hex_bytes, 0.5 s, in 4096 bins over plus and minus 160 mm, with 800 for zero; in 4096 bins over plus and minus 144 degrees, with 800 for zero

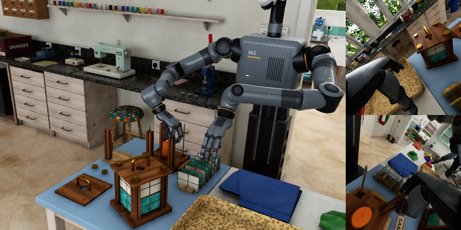R 20 655 1354, 2 100 3, 87 0 -50, 34, tips 18 20 124, 26 71 125, 6 70 124, -13 42 58. L 168 587 1111, 0 100 0, 53 0 85, 96, tips 17 13 122, 29 -106 123, 6 -107 125, -18 -107 121. Base. Camera 824, 1 37 93, 100 -3 0

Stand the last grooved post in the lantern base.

8107F75328008008079B17F682A8008008008008008008008037EE843800800800800800800000800800800800800800800800800800800800800800800
